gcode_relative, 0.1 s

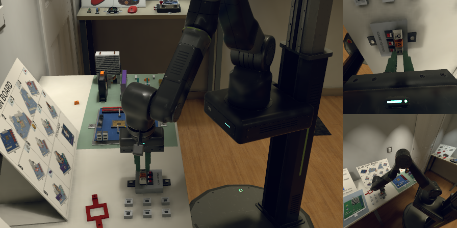R 525 217 41, -7 -19 -98, 94 -33 0, 14. Base. Camera 829 1122 705, -35 -81 -47, -92 39 0

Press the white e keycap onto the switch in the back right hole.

G91 G1 X0.0 Y0.0 Z0.0 A0.0 B0.0 C0.0 S28.7
